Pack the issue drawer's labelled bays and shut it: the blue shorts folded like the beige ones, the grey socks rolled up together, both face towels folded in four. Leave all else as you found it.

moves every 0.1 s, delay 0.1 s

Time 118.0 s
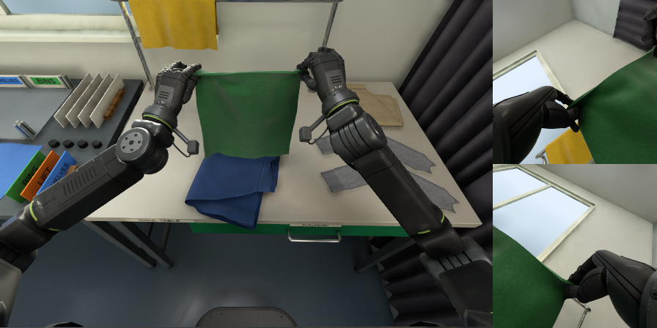C553 R530562363472537588489407536000t513530605i518540605m503539605r490538603l477569592e593601269 L471569362529537588488593465000t518443596i517429608m504468602r490444603l476442592e396591272 E500553

B489565499
B488567500
B488567500
B488565499
B489562499
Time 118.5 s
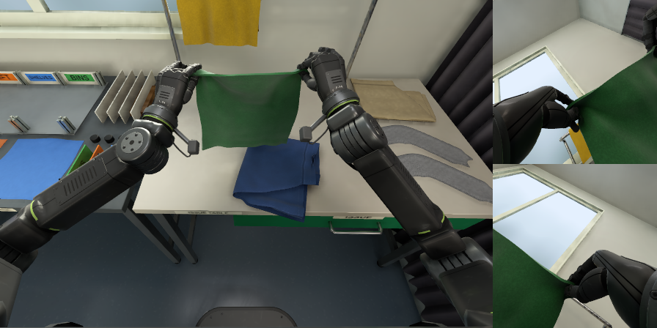C553 R530561363472537588489407536000t513530605i518540605m503539605r490538603l477569592e593601269 L471569362529537588488593465000t518443596i517429608m504468602r490444603l476442592e396591272 E500553

B489557499
B490552499
B492545500
B493538500
B495529500
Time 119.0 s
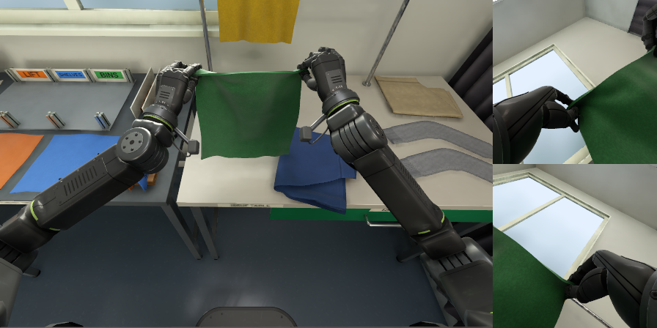C553 R531561363472537589489407536000t513530605i518540605m503539605r490538603l477569592e594601270 L472569362529537588488593465000t518443596i517429608m504468602r490444603l476442592e397591272 E500553

B496520499
B498511500
hold
hold
hold
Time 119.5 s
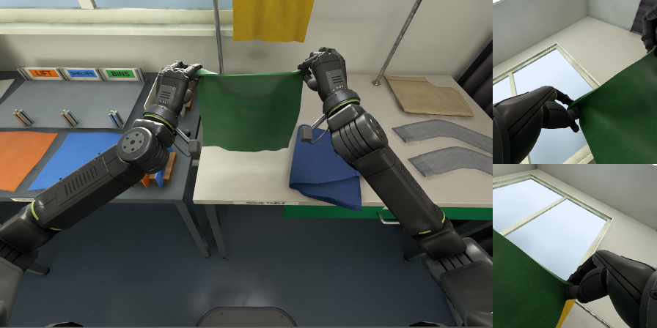C553 R531561363472537589489407536000t513530605i518540605m503539605r490538603l477569592e594601270 L472569362529537588488593465000t518443596i517429608m504468602r490444603l476442592e397591272 E500553

hold
hold
hold
hold
hold
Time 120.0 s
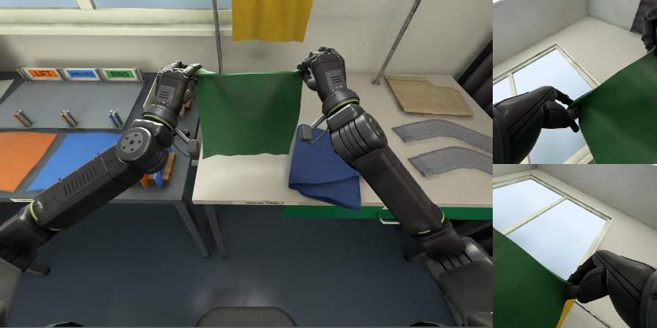C553 R530561363472537588489407536000t513530605i518540605m503539605r490538603l477569592e593601269 L471569362529537588488593465000t518443596i517429608m504468602r490444603l476442592e396591272 E500553

hold
hold
hold
hold
hold
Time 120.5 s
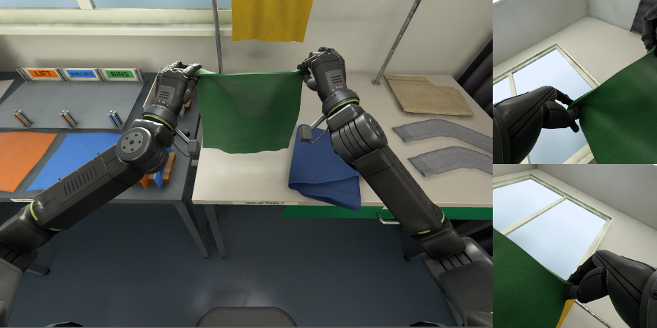C553 R530561363472537588489407536000t513530605i518540605m503539605r490538603l477569592e593601269 L471569362529537588488593465000t518443596i517429608m504468602r490444603l476442592e396591272 E500553

hold
hold
hold
hold
hold
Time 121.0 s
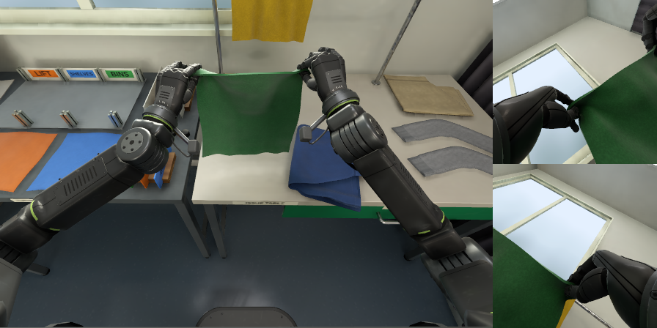C553 R530561363472537588489407536000t513530605i518540605m503539605r490538603l477569592e593601269 L471569362529537588488593465000t518443596i517429608m504468602r490444603l476442592e396591272 E500553

hold
hold
hold
hold
hold
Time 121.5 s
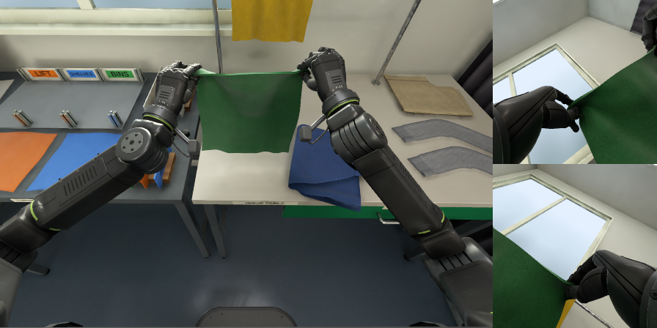C553 R530561363472537588489407536000t513530605i518541605m503539605r490538603l477569592e593601269 L471569362529537588488593465000t518443596i517429608m504468602r490444603l476442592e396591272 E500553

hold
hold
hold
hold
hold
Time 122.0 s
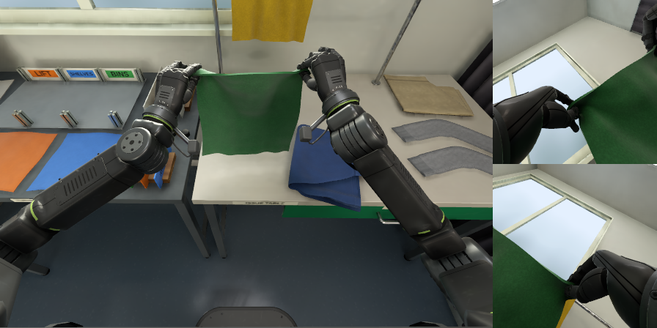C553 R530561363472537588489407536000t513530605i518541605m503539605r490538603l477569592e593601269 L471569362529537588488593465000t518443596i517429608m504468602r490444603l476442592e396591272 E500553

hold
hold
hold
hold
hold
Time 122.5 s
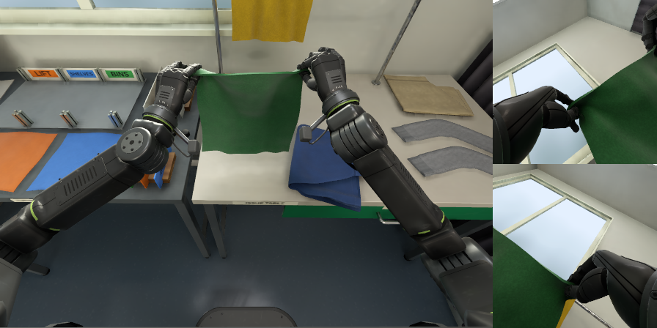C553 R530561363472537588489407536000t513530605i518541605m503539605r490538603l477569592e593601269 L471569362529537588488593465000t518443596i517429608m504468602r490444603l476442592e396591272 E500553

hold
hold
hold
hold
hold
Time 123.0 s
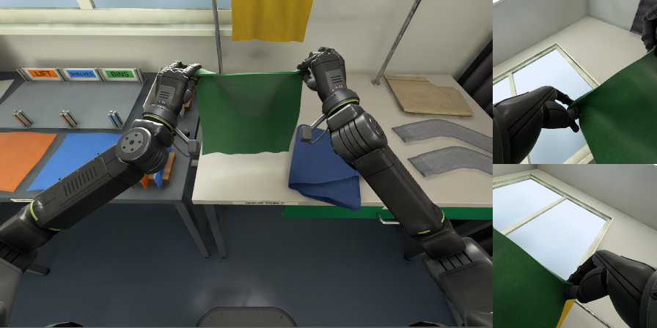C553 R530561363472537588489407536000t513530605i518541605m503539605r490538603l477569592e593601269 L471569362529537588488593465000t518443596i517429608m504468602r490444603l476442592e396591272 E500553

hold
hold
hold
hold
R498509500496500499500e508492503 L497509497496500501500
